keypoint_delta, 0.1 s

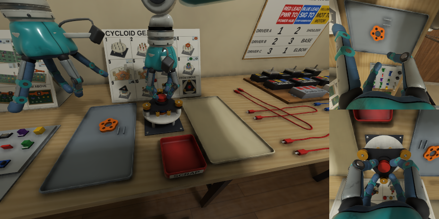R -9 166 297, 0 100 0, -82 0 58, 38, tips 0 -26 124, 26 0 123, 0 26 123, -26 0 123. L -215 123 231, 0 100 -1, 88 0 -47, 22, tips 0 18 123, 92 0 112, 0 -18 123, -91 0 113. Base. Head -10 38. Camera 284, 0 62 79, 100 0 0

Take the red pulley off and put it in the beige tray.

R500508500503499497496499503t500500500i500500500m500500500r500500500 L500500500504500498496500502i504500496m500501500r496500496 B500500500
